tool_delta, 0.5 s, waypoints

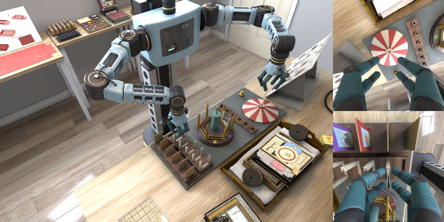R -1 778 634, 0 100 0, -58 0 81, 12, tips 18 -14 131, 19 14 131, -19 14 131, -19 -14 131. L 453 682 816, 0 100 0, -99 0 -17, 36, tips 19 26 131, 19 -26 131, -19 -26 131, -19 26 131. Base. Camera 870, -5 71 70, 100 7 0

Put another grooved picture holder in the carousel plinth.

R500500500500500500488t500509498i500488497m500488497r500512497 L500500500500500500499t500500500i500501500m500500500r500500500 B500500500
